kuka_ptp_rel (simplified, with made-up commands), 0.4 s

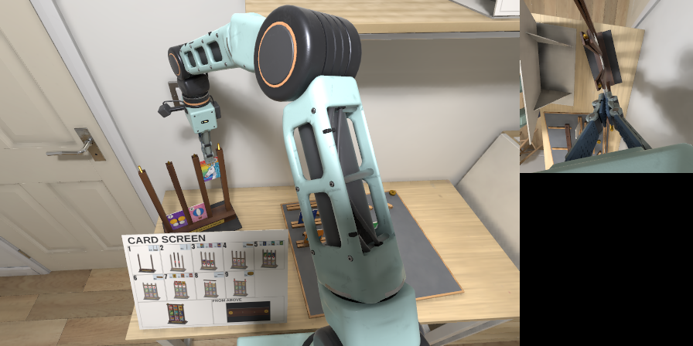R joints -11 42 24 75 -17 67 104, 559 253 326, 0 0 -100, 92 38 -1, 1. Torso joints 442. Base. Camera 0 131 829, 69 -4 -72, -5 -100 0

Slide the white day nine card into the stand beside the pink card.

PTP_REL {A1 -0.93, A2 3.97, A3 -1.97, A4 3.38, A5 -1.08, A6 -7.40, A7 0.93}
GRIP(0.0)
